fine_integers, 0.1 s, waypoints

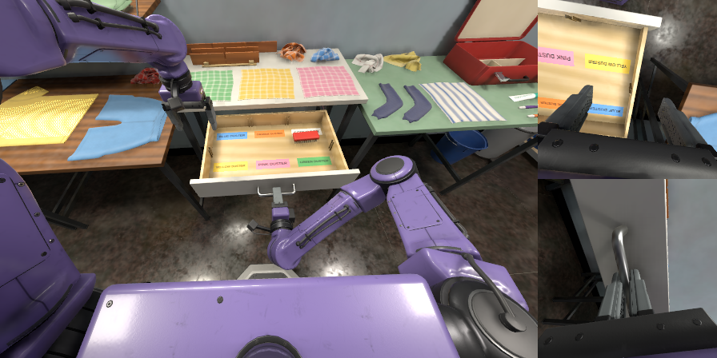R 410 -39 37, 98 4 -20, 20 1 98, 12. L 551 203 224, 0 0 -100, 0 100 0, 94. Base. Camera 119 -2 599, 53 -2 -85, -3 -100 0
40953,-3882,3669,13341,13914,11278,1179,55112,20340,22430,-3,31408,0,9400,0,0,0

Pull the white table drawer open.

40750,-3837,3558,13367,13992,11305,780,55091,20330,22461,-2,31402,2,9400,5,0,4
